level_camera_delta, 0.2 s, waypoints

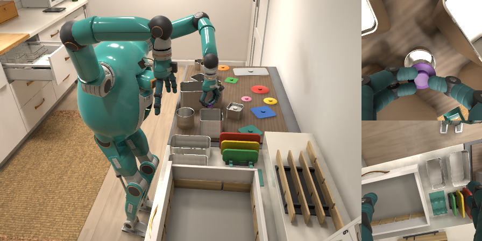R -65 492 877, 0 100 0, 28 0 96, 126, tips 0 -75 146, 12 74 147, -12 74 147. L 125 778 1317, 0 100 0, -74 0 -67, 13, tips 0 16 130, 12 -13 131, -12 -14 131. Base. Camera 1731, -1 55 83, 100 3 0

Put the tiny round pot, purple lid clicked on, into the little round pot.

R500500500499500500500 L504514500500499500487t500487492i500508496m500509495 B500500500
